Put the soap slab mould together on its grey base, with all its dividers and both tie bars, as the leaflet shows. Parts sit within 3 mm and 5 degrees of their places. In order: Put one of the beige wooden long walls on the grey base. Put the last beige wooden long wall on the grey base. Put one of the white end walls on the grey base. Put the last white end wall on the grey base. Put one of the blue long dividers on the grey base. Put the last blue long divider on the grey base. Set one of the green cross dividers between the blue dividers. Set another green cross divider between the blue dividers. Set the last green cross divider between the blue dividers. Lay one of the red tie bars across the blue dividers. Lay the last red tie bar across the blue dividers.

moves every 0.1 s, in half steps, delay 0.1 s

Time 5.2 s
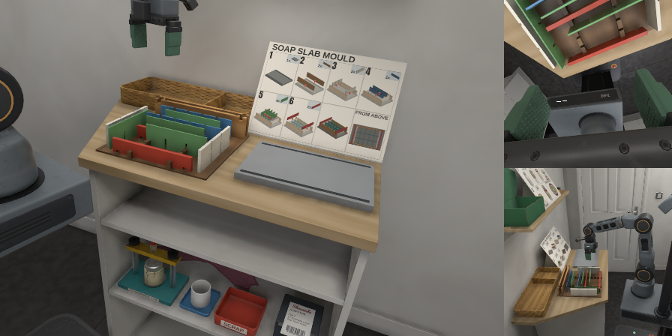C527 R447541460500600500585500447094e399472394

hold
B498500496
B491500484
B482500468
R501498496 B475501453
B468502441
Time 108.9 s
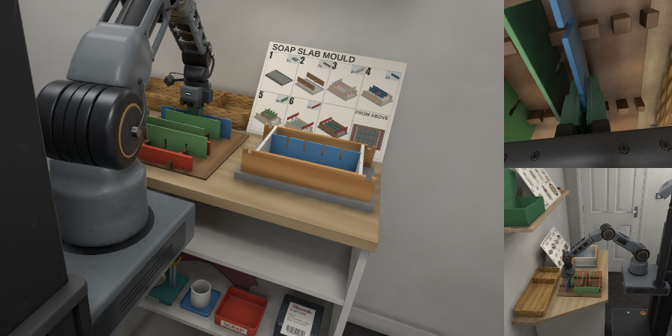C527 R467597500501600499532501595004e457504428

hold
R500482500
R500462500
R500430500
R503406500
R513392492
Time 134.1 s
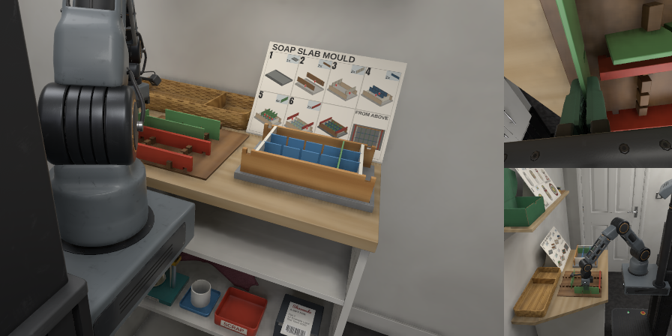C527 R425594475499600501595501468003e439489412

R500482500
R500460500
R501428498
R505402496
R521392495
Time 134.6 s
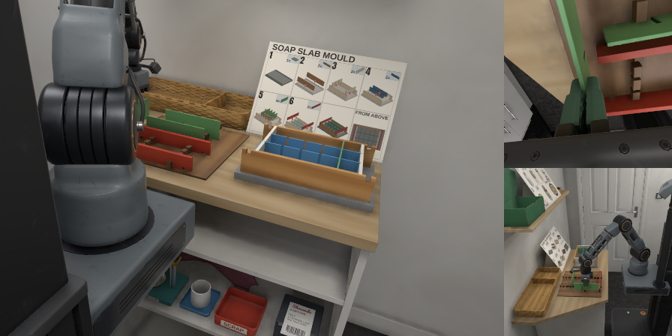C527 R426582475499600501595501468003e440485408

R543398492
R578434485
R606472476
R619496473
R622502472
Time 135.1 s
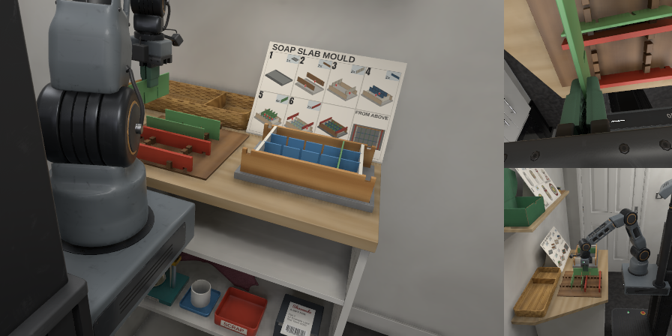C527 R444565471499600501595502468003e447478396

R622504472
R622502472501500498500
R623502470
R623502470
R622502472501500496500
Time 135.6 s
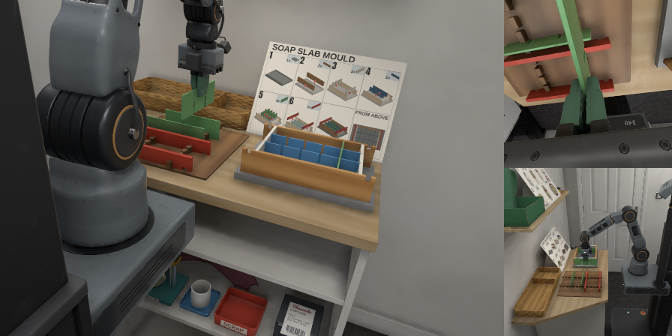C527 R476565464498600501595502468003e456476391

R623500473
R624500472501498498500
R624502472
R624502472501500498500
R623502470
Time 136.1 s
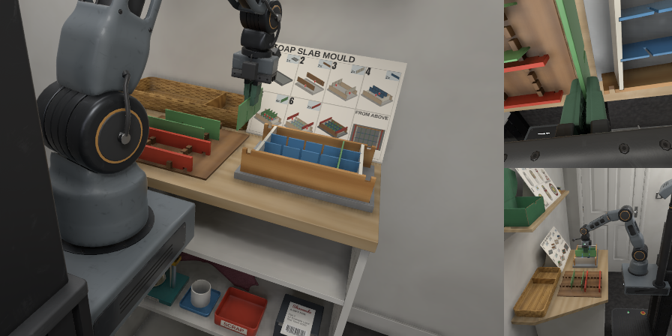C527 R509565456499600502595501469003e466478391

R620502471
R622502472
R615502475501500498500
R601506477
R583520481
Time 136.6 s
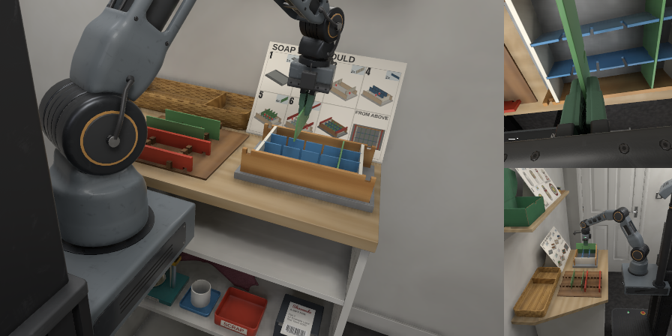C527 R540565449499600503595502468003e480484394

R565532485500500497500
R539536491
R512530497
R500518500501500498500
hold
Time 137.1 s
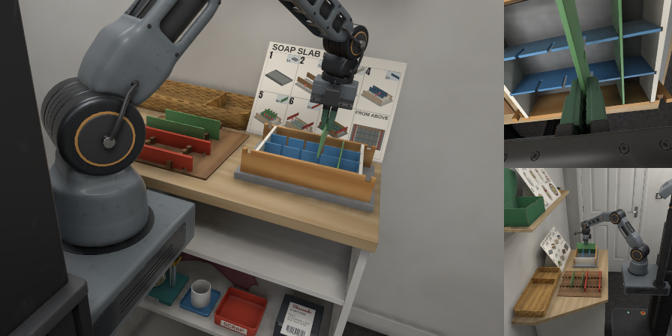C527 R551572446501600503595500469003e489490396

hold
hold
R500502500
R502506501
R500510500
R500510500500498500500
